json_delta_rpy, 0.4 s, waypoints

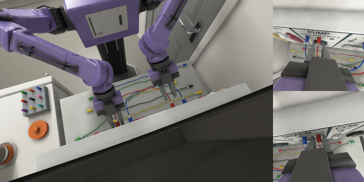R 622 -109 255, 63 0 -77, -1 -100 -1, 25. L 593 114 282, 63 14 -76, -2 -98 -20, 25. Base. Camera 717 -68 776, -34 13 -93, 34 94 0

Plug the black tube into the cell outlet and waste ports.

{"right": {"position": {"x": -12.4, "y": -0.5, "z": 15.6}, "rotation": {"roll": 0.0, "pitch": 0.0, "yaw": -0.5}}, "left": {"position": {"x": -2.1, "y": 0.5, "z": 0.7}, "rotation": {"roll": 0.0, "pitch": 0.0, "yaw": 0.5}}, "base": {"forward": -0.1, "left": 0.0, "turn_left": 0.0}}
